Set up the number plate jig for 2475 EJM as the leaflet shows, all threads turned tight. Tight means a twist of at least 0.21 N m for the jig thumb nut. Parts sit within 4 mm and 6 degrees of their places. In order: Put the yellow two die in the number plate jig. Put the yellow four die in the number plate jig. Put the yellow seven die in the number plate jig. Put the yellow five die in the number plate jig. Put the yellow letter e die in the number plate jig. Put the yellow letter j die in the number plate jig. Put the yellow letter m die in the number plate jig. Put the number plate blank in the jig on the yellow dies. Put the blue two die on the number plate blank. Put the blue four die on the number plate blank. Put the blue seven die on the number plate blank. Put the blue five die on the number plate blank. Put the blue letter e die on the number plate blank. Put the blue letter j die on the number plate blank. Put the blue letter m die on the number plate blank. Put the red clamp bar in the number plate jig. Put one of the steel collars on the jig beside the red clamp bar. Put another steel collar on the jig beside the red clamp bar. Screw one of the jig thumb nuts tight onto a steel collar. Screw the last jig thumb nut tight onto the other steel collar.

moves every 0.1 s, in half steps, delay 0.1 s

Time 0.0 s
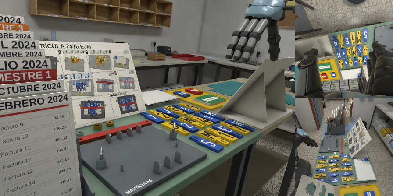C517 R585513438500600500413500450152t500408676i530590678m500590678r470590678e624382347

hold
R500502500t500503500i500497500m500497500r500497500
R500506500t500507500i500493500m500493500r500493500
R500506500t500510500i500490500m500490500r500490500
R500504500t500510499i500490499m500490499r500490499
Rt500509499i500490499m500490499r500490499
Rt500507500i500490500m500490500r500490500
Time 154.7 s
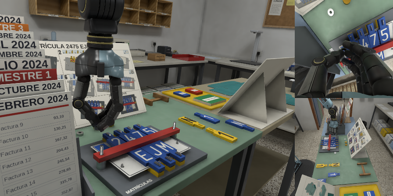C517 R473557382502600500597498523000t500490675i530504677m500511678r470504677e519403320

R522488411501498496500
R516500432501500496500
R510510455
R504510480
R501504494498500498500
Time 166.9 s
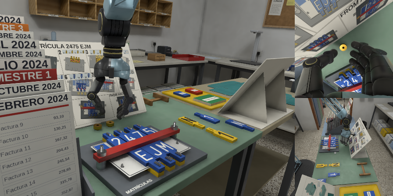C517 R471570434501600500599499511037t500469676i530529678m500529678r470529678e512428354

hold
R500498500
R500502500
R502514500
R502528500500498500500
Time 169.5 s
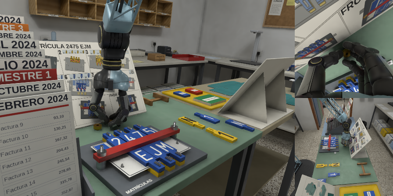C517 R471578434500600500599500512019t500487672i530505673m500529680r470505673e511433357

R502498498t500507498i500504502m500477493r500504502
R504482499500498500500t500503500i500506503m500480494r500506503
R507466497500492500500t500501500i500506503m500481495r500506503
R518458492500466500500t500501500i500506502m500484495r500506502
R532462485498440500500t500501500i500505502m500486496r500505502
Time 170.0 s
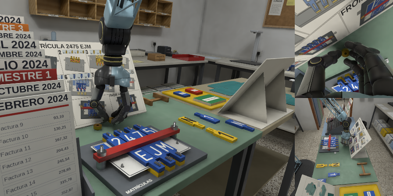C517 R473573433500600500598500521021t500480675i530512676m500525680r470512676e513427356

R541470483498422500500t500501499i500505501m500489496r500504501e542444512
R543474483498414500500t500502499m500490497r500503501e544448516
R541480481498410500500
R538482484498410500500t500507498i500499500m500488497r500499500
R537486484498410500500t500511496i500496499m500487496r500497499
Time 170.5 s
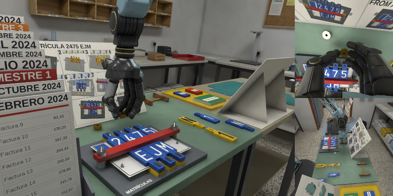C517 R484566428500600500550500587021t500478676i530516677m500523679r470516677e525414361

R536486486498410500500t500514495m500486495r500496498
R535488483498410500500t500513496i500496499
R536488486498410500500t500510497i500499500r500499500
R534488485498410500500t500508497m500486496
R534490487498410500500t500506498i500501500m500487496r500501501
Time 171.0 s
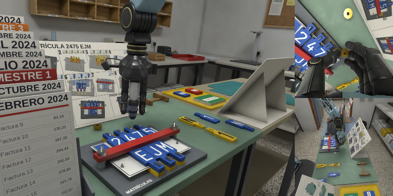C517 R492563425500600500479500598021t500480676i530512676m500524679r470513676e538405367

R532490487498412502500t500505498i500502500m500488496r500502500
R534490487498412502500t500504499m500488497r500502501
R534488487500410500500t500503499i500502501m500489497
R534490485500410500500t500505499m500486496
R532492485498410500500t500506498m500487496
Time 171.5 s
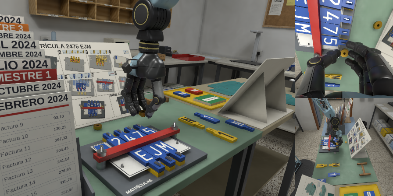C517 R501561421500600501411500545021t500478676i530515677m500523679r470515677e551399374

R532490487498412500500m500489497
R534490487498412500500t500505498m500490497
R534490485498410500500i500501500m500491497r500501500
R536490486498410500500t500504499
R537492484498410502500
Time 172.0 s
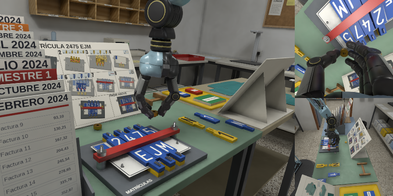C517 R509559418500600500403500475022t500477676i530515677m500523679r470516677e565396380

R538492484498410502500t500506498m500490497
R541492483498412500500i500499500r500499500
R543492481500416500500m500490497
R541494481500422500500t500507498
R534502485500440500500
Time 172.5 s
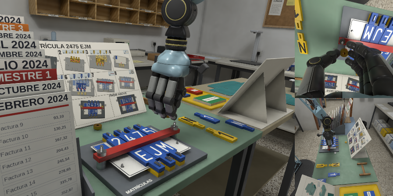C517 R520557413500600500453500412021t500477676i530515677m500522679r470515677e579393385

R525510489498460500500
R514510493498480500500
Rt500505498i500501500m500491497r500501500
hold
R498498502500500500500
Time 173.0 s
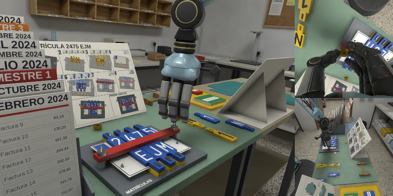C517 R523558412500600500465500406022t500477676i530515677m500523679r470516677e582393386

Rm500490497
R500500500t500508497i500499499m500489496r500499499
R502502500500500502500t500509497i500498499m500488496r500498499
R502506502499500504500
R502510502t500511497i500498500m500487496r500498500
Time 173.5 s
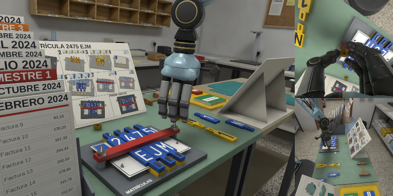C517 R523559412499600499465499406021t500478676i530514676m500522679r470515676e583394387

R500514500t500511496
R500514500
R500512500t500508497m500488496
R500508500t500506498i500501500m500489496r500501500
R500506500t500504499i500502501r500502501
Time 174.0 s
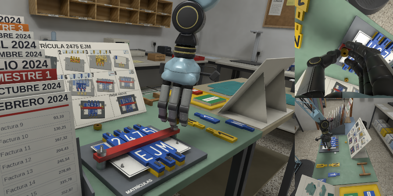C517 R523562412498600499465499406021t500479676i530513676m500523679r470513677e582396389

hold
Rm500490497
Ri500501500r500501500
Rt500505499
R500500502500506500500t500504499i500501500m500491498r500501500
R500500500500530500500
R500502500500560500500m500491497
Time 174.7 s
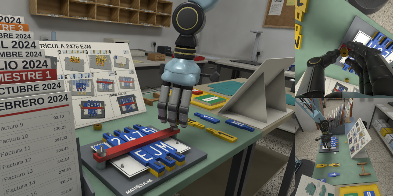C517 R523562412498600499458499409022t500478676i530515677m500523679r470516677e581395388

R500502500500588500500
R500502500500604500500
R500500498500610500500
R500500498500610500500t500505498m500490497
R498502500500610500500
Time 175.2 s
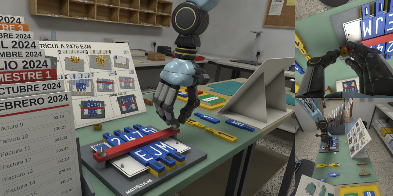C517 R523562412498600500403498476021t500477676i530515677m500522679r470516677e570392379

R498500500500610500500t500506498
R498500500500610500500t500507498i500499500m500490497r500499500
R498500500500610500500t500509497i500498499m500489497r500498499
R498500500500610500500t500510497
R498500500500610500500
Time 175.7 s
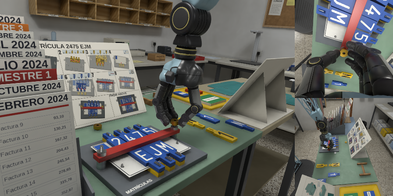C517 R523562412498600502433498575021t500477676i530514676m500521679r470514677e559391370

R498500502500610500500
R498500502500610498500
R498500502500610498500
R497500503500610500500
R497500503500610500500
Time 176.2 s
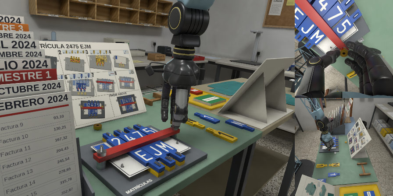C517 R523562411500600501526499597021t500477676i530514676m500521679r470514676e547392360

R497500503500610500500t500509497i500501500m500490496r500501500
R497500503502610498500m500491497
R499500504502608498500t500506498m500493498
R499500504500598500500t500502499i500499500m500497499r500499500
R499500504500580500500t500499500i500499500m500499500r500499500e462520471
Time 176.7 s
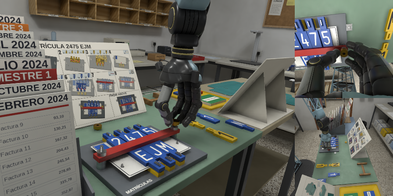C517 R522562412501600500590499544022t500477676i530514676m500522679r470515677e536396350

R499500504500548500500i500501500m500500499r500501500
Rt500499500m500501500
Rt500499500i500502500r500502500
Rt500497500i500504500m500502500r500504500
Rt500493500i500509501m500505500r500509501
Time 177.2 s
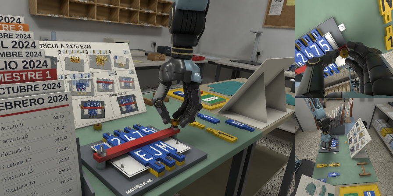C517 R522562412501600500597499524026t500475676i530516676m500524679r470516676e532398348

Ri500510501m500504499r500509501
Rt500497499m500502499r500507501
Ri500504501m500500499r500504501
R502500498500484500500i500502501
R502500498500452500500t500501500
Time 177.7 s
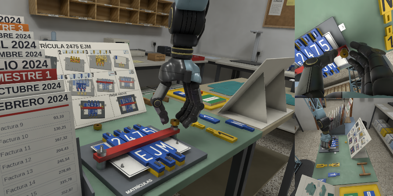C517 R522562412501600500595499531033t500470676i530526678m500527678r470526678e533398348

R502500500498422500500i500501500r500501500
R500500502498400500500
R500500500498388500500
R500500500498386502500
R502500500498386502500
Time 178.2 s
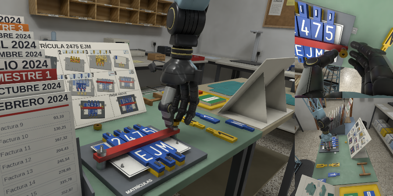C517 R522563412501600500541499591033t500471676i530527678m500527678r470527678e543394357

R500500502498386502500
R500498498498384500500
R500500498498386500500
R500500500498386500500
R500500500496386501500
